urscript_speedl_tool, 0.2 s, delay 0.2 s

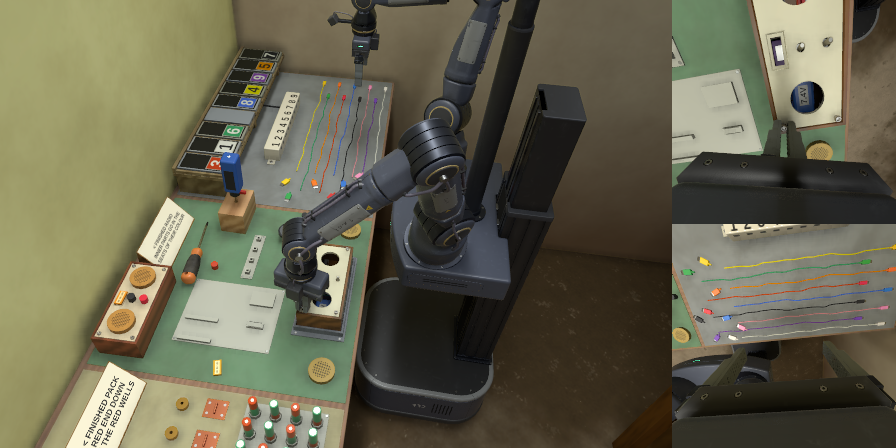R 87 798 1380, 0 100 0, 17 0 99, 110. L -59 987 685, 0 100 0, 92 0 -39, 8. Base. Camera 1890, 1 72 69, 100 -2 0

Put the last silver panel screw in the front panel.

speedl(in_tool([0.000, 0.000, 0.000, 0.00, 0.00, 0.00]), a=5) # right
rq_move(0) # right
speedl(in_tool([-0.001, -0.002, 0.001, 0.00, 0.00, 0.00]), a=5) # left
rq_move(255) # left
set_base([0.000, 0.000, 0.00])
